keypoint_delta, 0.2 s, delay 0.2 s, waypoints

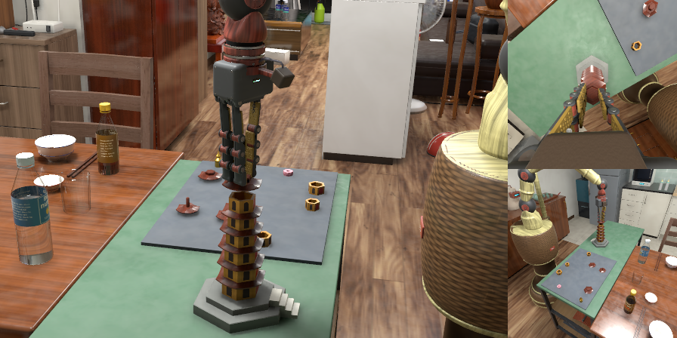R -10 384 983, 0 100 0, 66 0 75, 25. Base. Camera 649, 1 37 93, 100 -2 0

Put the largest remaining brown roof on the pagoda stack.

R500508499505500506495500496 B500500500
